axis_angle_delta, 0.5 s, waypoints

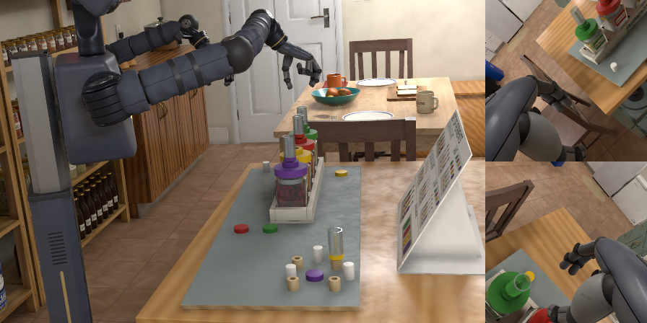R 643 50 311, 2 0 -100, 99 -12 2, 51, tips 15 14 124, 24 80 126, 6 79 125, -10 41 63, -22 40 56. L 461 413 284, 1 0 -100, -76 64 -1, 56, tips 16 -11 124, 23 -82 126, 6 -82 125, -10 -40 66, -21 -39 59. Base. Camera 29 -1897 669, 20 94 -28, 97 -23 -8

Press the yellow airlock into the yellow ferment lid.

right position: -3.7 -16.3 -1.7; rotation: 0.00 1.00 -0.07 0.3; gripper: 5.0; thumb: 0.0 0.0 0.0; index: 0.0 -0.1 0.0; middle: 0.0 0.0 0.0; ring: 0.0 -0.1 0.3; little: 0.1 0.0 0.3
left position: 0.0 -0.1 0.0; rotation: 0.99 -0.10 -0.02 0.1; gripper: 5.6; thumb: 0.1 0.0 0.0; index: 0.0 0.0 0.0; middle: 0.0 0.0 0.0; ring: 0.0 0.0 0.0; little: 0.0 0.0 0.0
base: 0.0 0.0 0.0
